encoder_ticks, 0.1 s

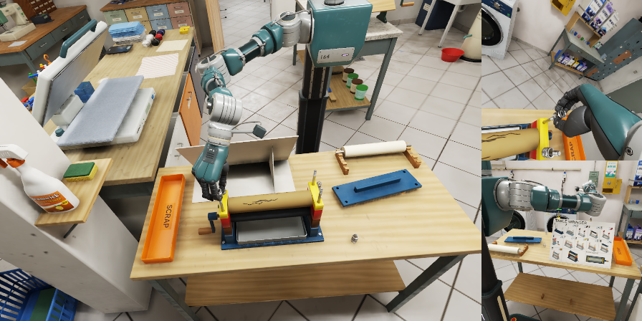R joints 73 55 -64 75 50 -70 44, 685 -403 1102, 5 -3 -100, 90 -42 6, 10, tips 16 34 124, 24 59 125, 6 59 125, -10 40 57, -21 40 52. Torso joints 796. Base. Camera 1090 -277 1630, -70 -10 -71, -4 99 -10
2883,2677,1325,2901,2617,1257,2551,10,16,34,124,24,59,125,6,59,125,-10,40,57,-21,40,52,796,0,0,2048

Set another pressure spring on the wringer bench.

2908,2654,1327,2904,2609,1217,2565,0,16,46,120,23,55,124,6,52,122,-10,42,56,-21,41,51,796,0,0,2048
